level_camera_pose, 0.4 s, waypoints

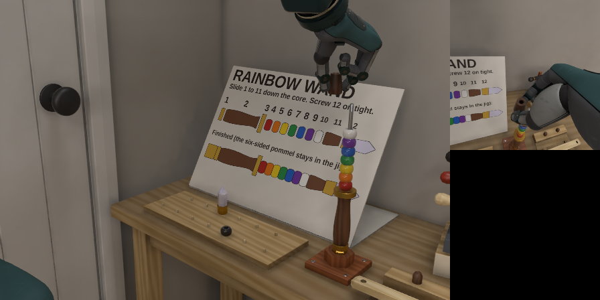R 164 129 721, -9 87 49, 99 0 17, 6, tips 15 32 125, 15 62 126, 7 44 66. Camera 434, 0 31 95, 100 0 0
R541532430491587549599500517006t500500500i500500500m500500500

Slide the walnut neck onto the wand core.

R547534427493587550599500514000t501506499i501494498
